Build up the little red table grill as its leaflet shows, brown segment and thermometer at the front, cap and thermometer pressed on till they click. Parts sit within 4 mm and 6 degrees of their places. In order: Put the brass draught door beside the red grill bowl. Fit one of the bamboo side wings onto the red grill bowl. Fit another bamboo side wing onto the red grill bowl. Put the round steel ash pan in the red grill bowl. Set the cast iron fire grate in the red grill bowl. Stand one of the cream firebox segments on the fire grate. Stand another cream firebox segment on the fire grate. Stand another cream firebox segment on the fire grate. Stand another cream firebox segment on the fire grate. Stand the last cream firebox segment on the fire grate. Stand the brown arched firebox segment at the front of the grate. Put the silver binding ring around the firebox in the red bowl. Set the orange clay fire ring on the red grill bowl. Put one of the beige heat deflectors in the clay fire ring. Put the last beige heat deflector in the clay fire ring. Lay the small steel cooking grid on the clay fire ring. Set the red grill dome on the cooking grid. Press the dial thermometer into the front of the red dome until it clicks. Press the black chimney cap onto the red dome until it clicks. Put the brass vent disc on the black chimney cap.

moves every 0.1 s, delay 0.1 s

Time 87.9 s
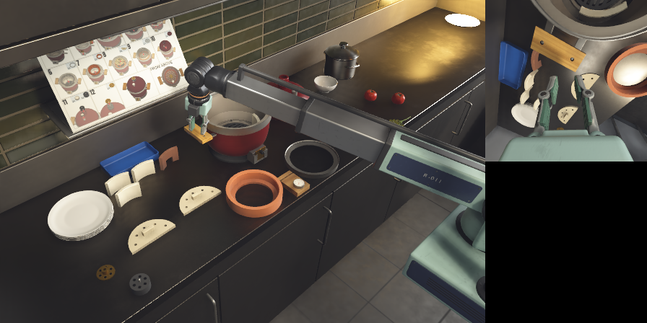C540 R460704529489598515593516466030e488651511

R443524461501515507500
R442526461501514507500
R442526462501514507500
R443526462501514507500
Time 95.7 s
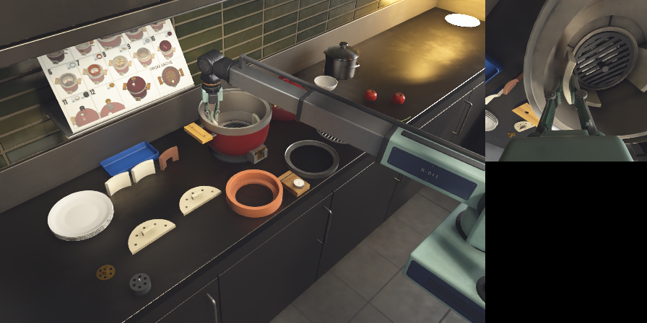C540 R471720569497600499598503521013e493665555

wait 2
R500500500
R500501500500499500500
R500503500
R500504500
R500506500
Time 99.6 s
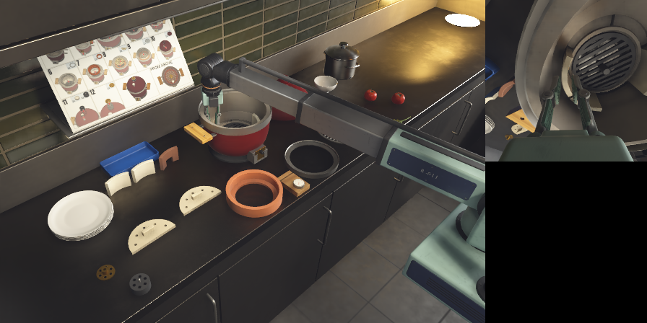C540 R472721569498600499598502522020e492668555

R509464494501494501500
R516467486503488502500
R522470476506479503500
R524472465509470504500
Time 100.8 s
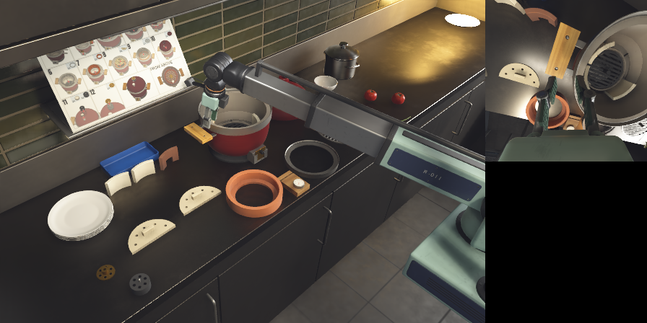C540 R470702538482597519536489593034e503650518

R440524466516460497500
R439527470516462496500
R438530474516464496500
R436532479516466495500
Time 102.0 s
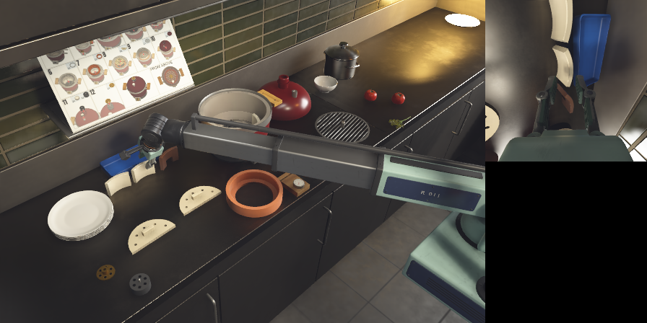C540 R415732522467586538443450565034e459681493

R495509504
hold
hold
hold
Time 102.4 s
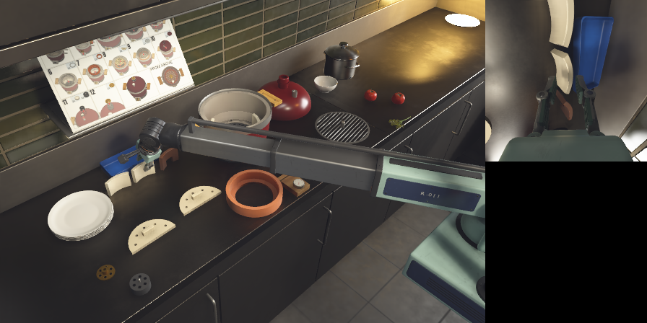C540 R413735523466586538442449564034e457685494

hold
R499503501
R497507503500500501500
R494513507
R492518509
R492518509
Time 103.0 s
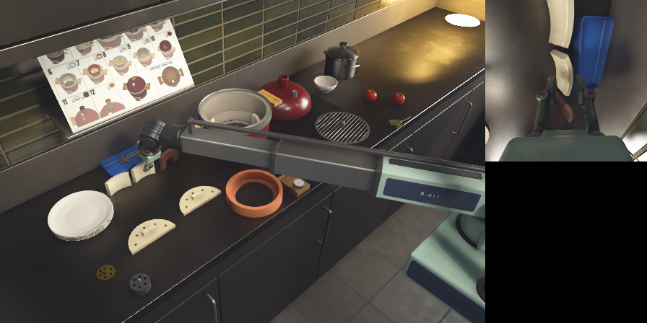C540 R412738525466586538443449564034e455689496

R494515507
R496509505
hold
hold
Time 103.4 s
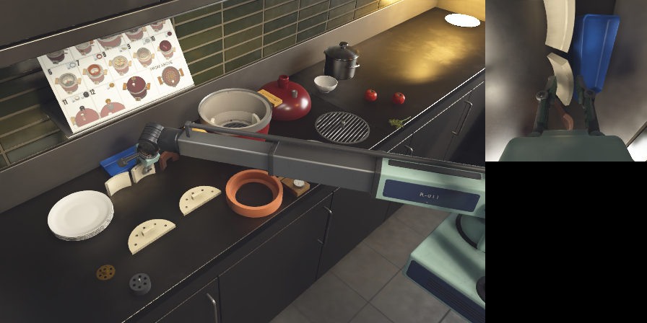C540 R410742527465586538443449564034e454692497

R500500500501500500466
hold
hold
hold
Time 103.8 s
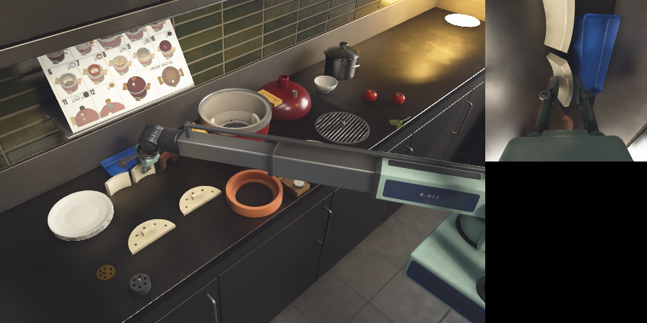C540 R410742527465586539443448563021e454692497

hold
R501498500
R502496498
R503493497
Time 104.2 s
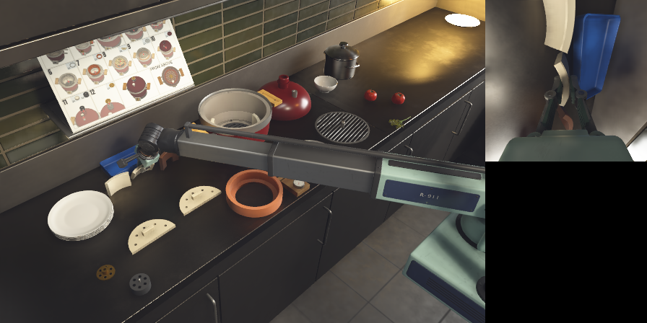C540 R410742527465586539443448563013e454692497

R503491496
R503492496
R502493497
hold
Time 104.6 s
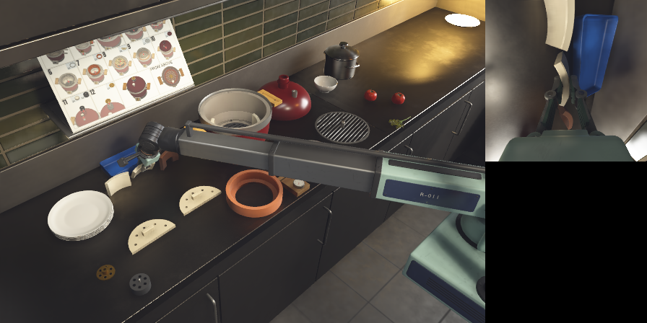C540 R411740526465586539443448563013e455690496

hold
hold
hold
R504494497
R508488492499501500500
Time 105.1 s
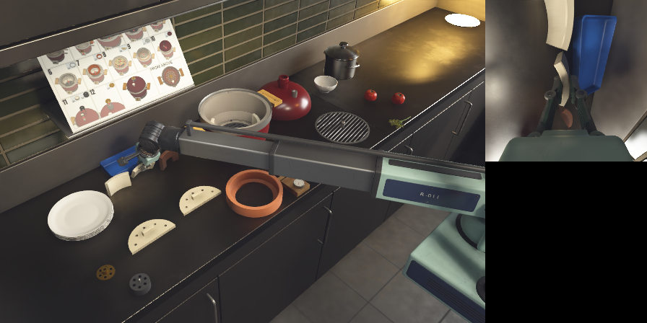C540 R412739525465586539443448563013e455689496

R517476486
R525465481498503500500
R534455481496505500500
R541449483494507500500
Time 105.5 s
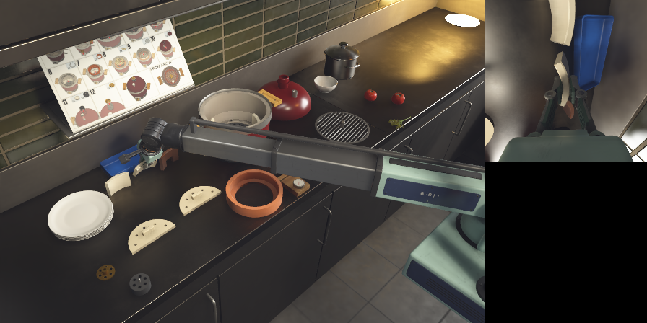C540 R417731521466586538444449565013e462680491

R546447491492509500500
R549447498491511500500
R550449506490513499500
R551451513490514499500
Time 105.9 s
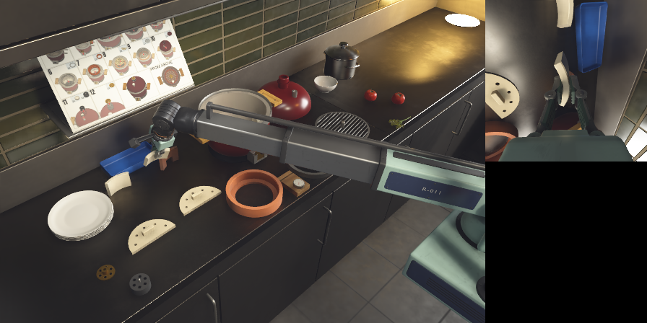C540 R432714518470589534451455575013e474663492

R552454521490515499500
R553458526490515499500
R553462532490515499500
R552467537491515499500
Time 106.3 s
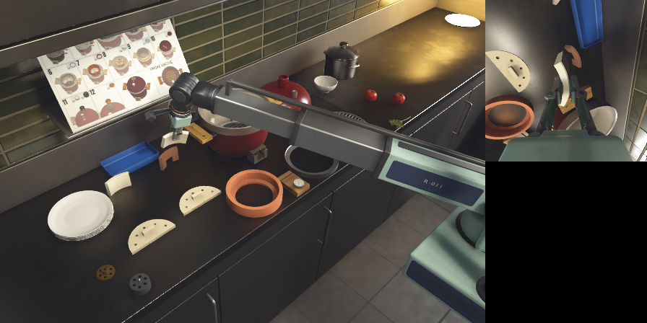C540 R446701524475593529462463585013e484652498

R552473543491516498500
R551479547491516498500
R549487550491516498500
R547494553491517498500
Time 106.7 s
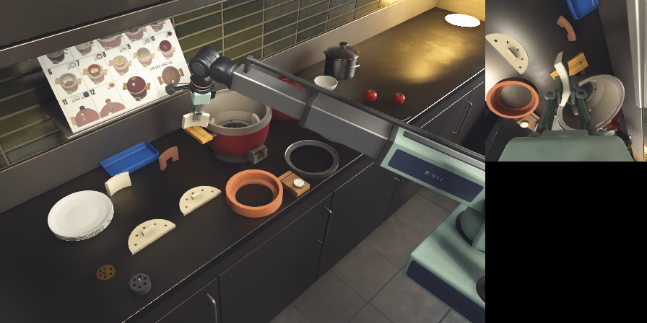C540 R463692537481596522478473594013e496642513

R544502556492517497500
R542508558492517497500
R539514560492517497500
R537518560493517497500
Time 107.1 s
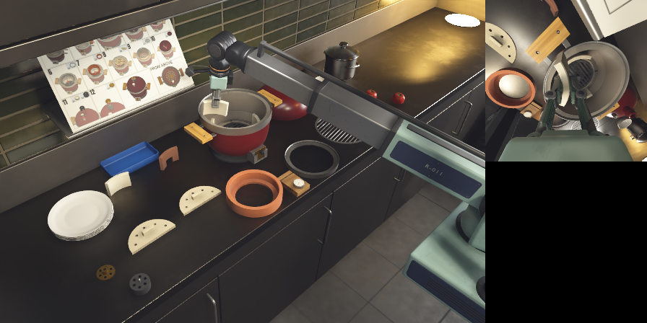C540 R479692557488598515497484599013e508641537

R535520560493517496500
R533522561493516495500
R531524561493516495500
R529526559493515495500
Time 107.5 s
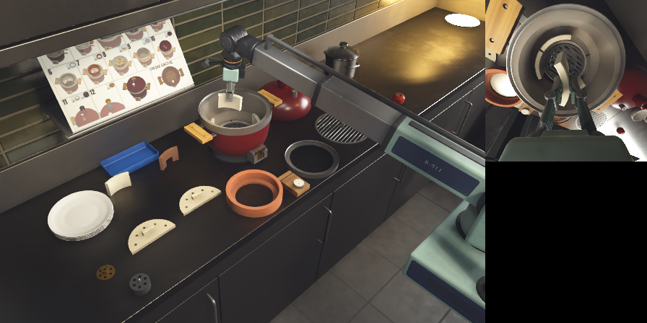C540 R491699577495599509516492598013e513647559

R525527551495513495500
R520529541496511496500
R512531526
R507534513
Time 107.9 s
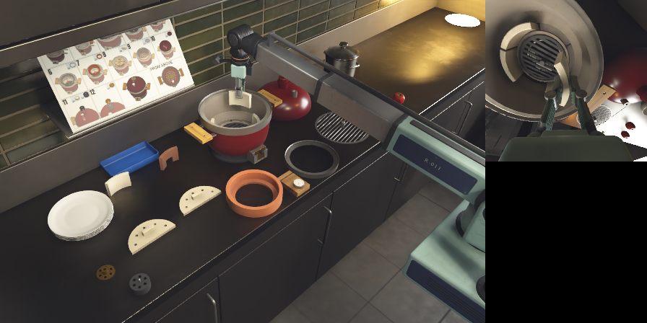C540 R498708593500600503529497596013e516655575

R502534504
R501530501
R501523500
R500515500
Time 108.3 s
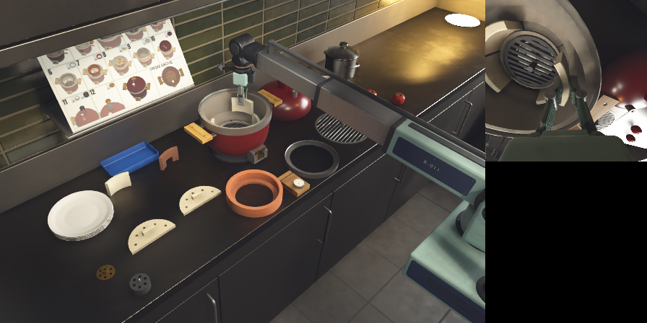C540 R499717595501600502531497595013e516662576

R500507500
hold
hold
hold
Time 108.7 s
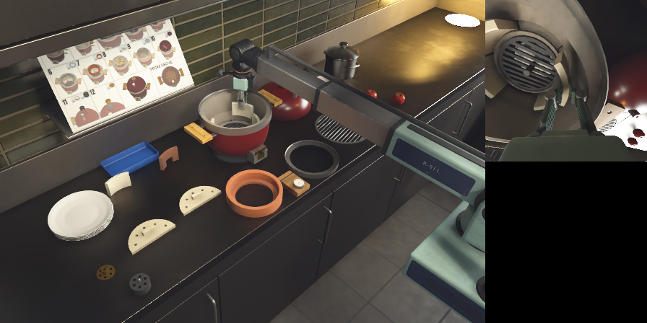C540 R499721595501600502531497595013e516666576

R500500500
R500501500
R500502500499500499500
R500504500
R500505500
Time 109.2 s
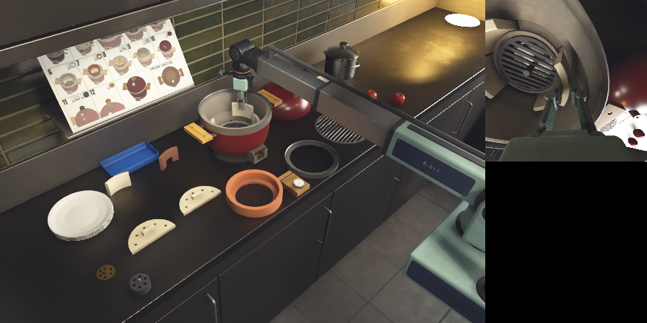C540 R499722595501600502531498595013e516666576

R500506500500500500500
R500506500
R500506500
R500506500
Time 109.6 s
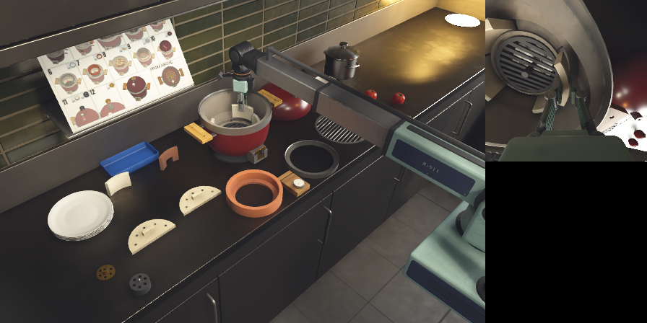C540 R499724595502600502531498595013e516668576

R500506500
R500506500
R500506500
R500506500
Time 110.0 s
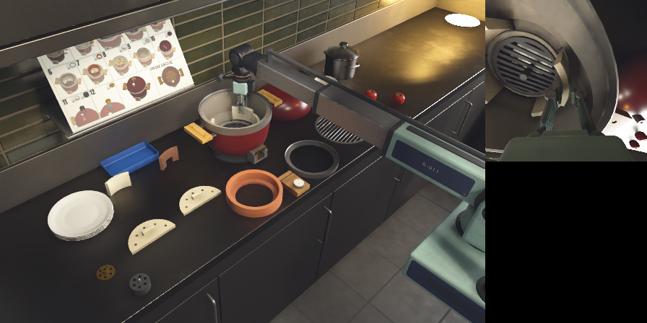C540 R499726595502600502531498595013e516670576

R500506500
R500506500
R500507500
R500507500
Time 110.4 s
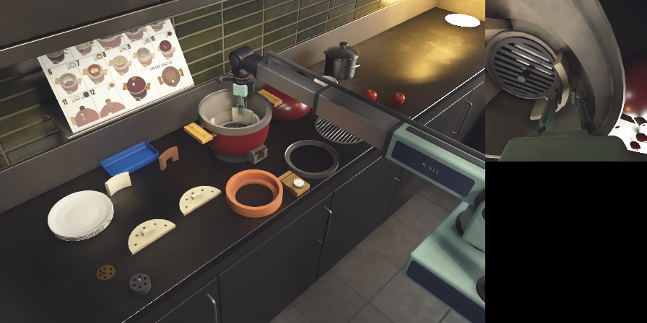C540 R499728595502600502531498595013e516672576

R500507500
R500506500
R500499500
hold
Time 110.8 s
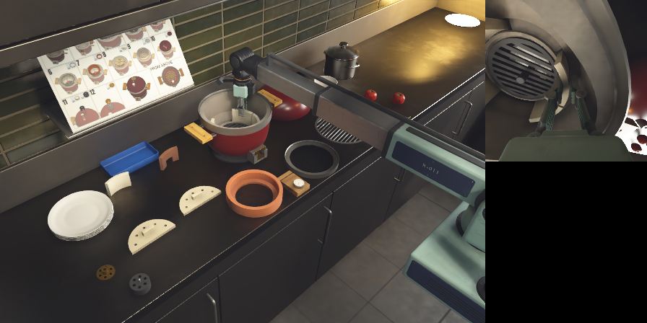C540 R499729595501600502531498595013e516673576

hold
hold
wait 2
R500500500500500500510
R500500500500500500507
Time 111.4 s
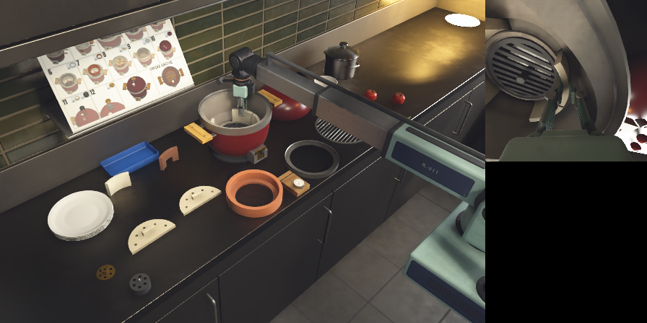C540 R499729595502600502531498595013e516673576

hold
hold
R500497499
R500491499
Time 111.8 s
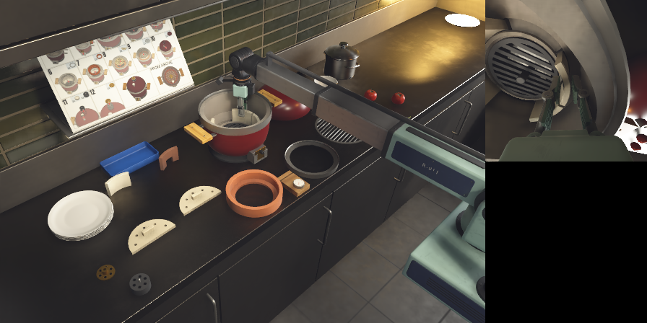C540 R499729595502600502531498595020e516673576

R500481498
R499469498
R499461496
R498459493501499500500
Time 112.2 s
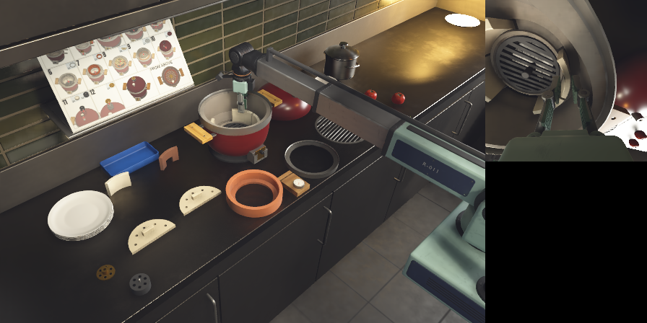C540 R499720594501600502531498595020e516665576

R495462485501497501500
R491464471503493502500
R486468456504490503500
R482471444505487504500
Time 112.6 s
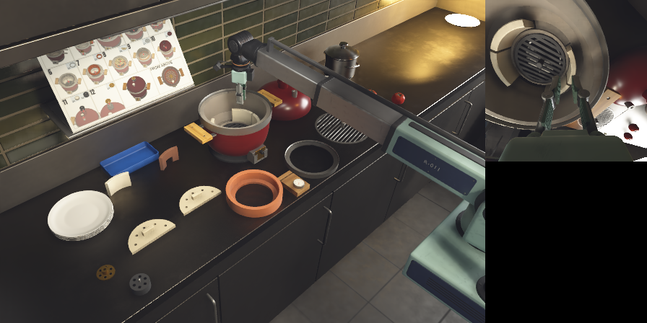C540 R497710589500600504527496596020e515657571

R479476439506485505500
R476481436506484505500
R472485436507484504500
R468489437507483504500
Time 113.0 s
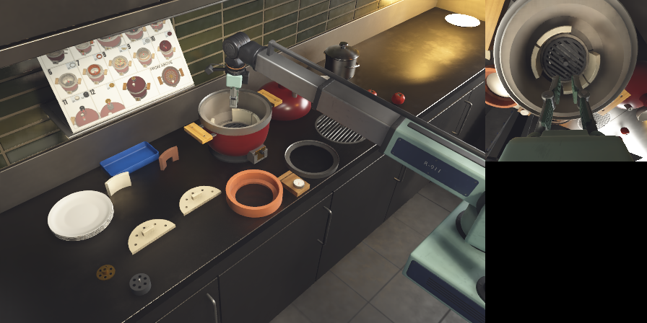C540 R490702569494599510511491599020e514650551

R463494439507483504514
R459499441507483503500
R455504445508483503500
R451509448508484503500
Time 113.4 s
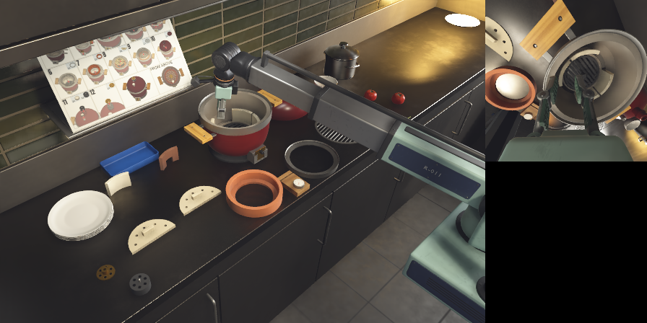C540 R477700547487598517491482598034e505649524

R448514453508484503500
R445518457508485502500
R442521462508486502500
R440523466508486502500
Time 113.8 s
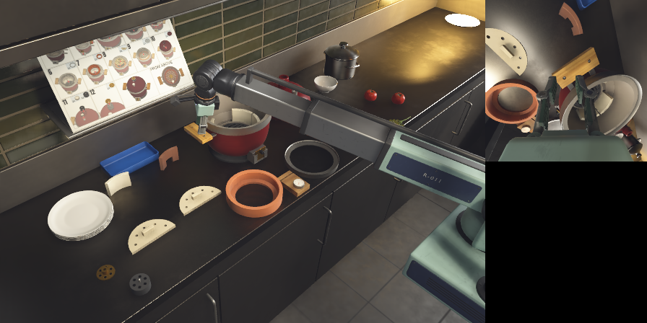C540 R459706532481595523475472593034e493655509

R440524468507487502500
R439525470507487501500
R438525471507487501500
R438525472508488501500
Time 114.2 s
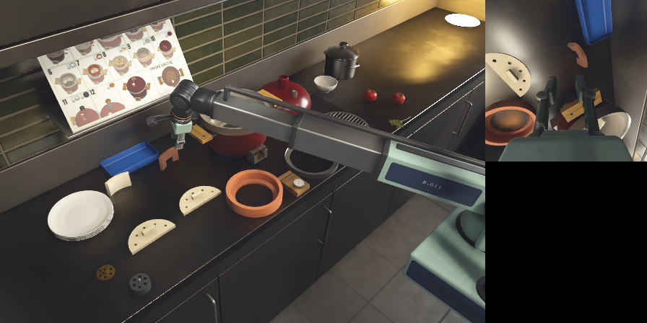C540 R440713522476593528462465585034e477663498

R437524472508488501500
R437523473509488501500
R437523473509488501500
R436523474509489501500
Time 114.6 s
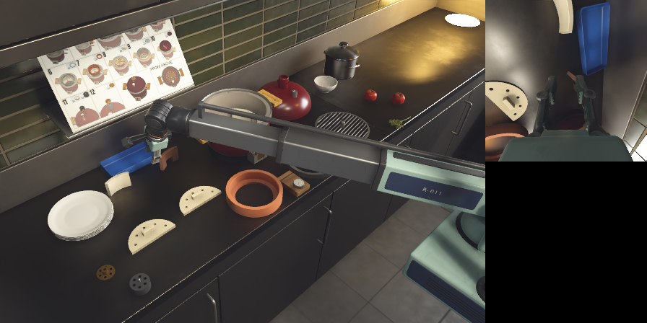C540 R422720515472590532452457577034e464669490

R438524476508490501500
R442526480507490501500
R452526487506492501500
R465523494
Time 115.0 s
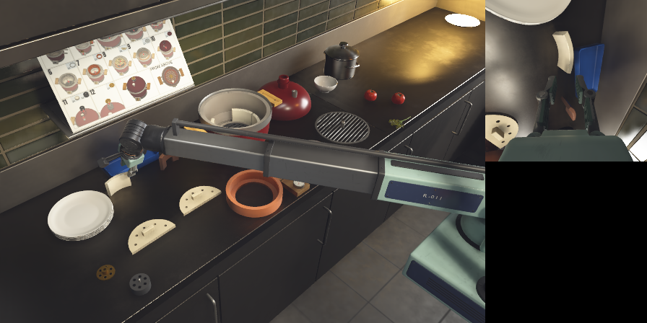C540 R402728507467587537444451567034e447678481

R479520500502497500500
R489513503
R495507502
R498503501
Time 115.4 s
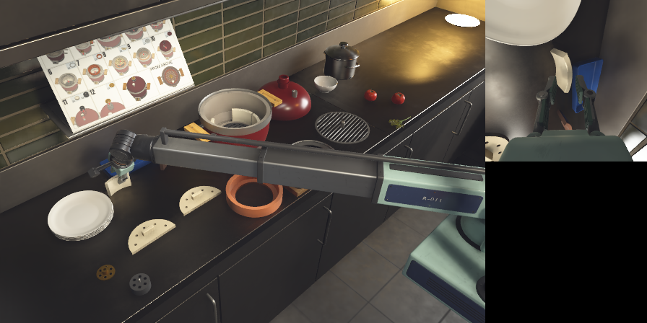C540 R395734507466586538442449564034e439685480

hold
hold
hold
R499504502
R498508504501501501500
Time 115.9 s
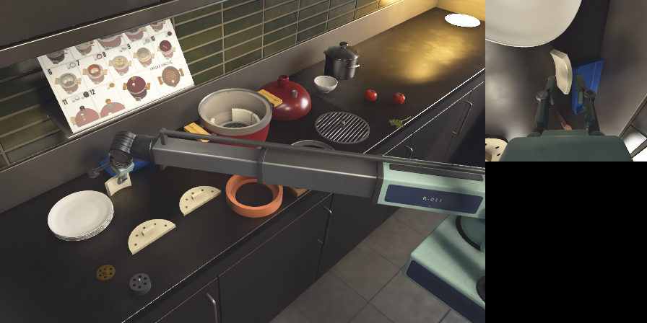C540 R395735507466586538442449563034e438685480

R495514507
R493519509
R493519509
R494515508
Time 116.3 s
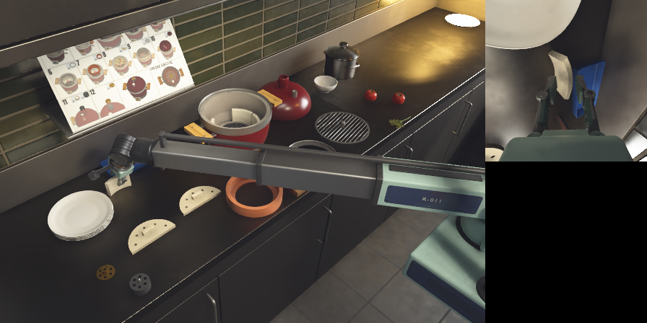C540 R393740509465585539443448564034e437690482

hold
R498504502
hold
R500501500500500500466
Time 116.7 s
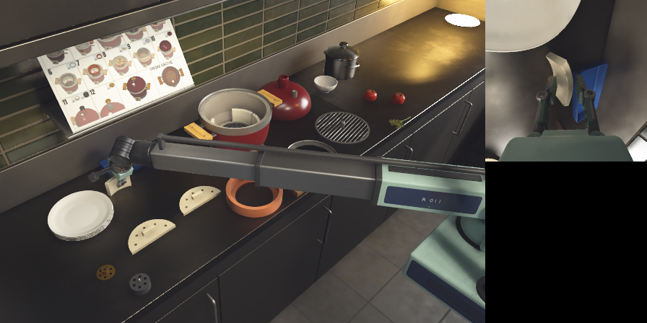C540 R392742510465585539443448564034e436692483

hold
hold
hold
hold
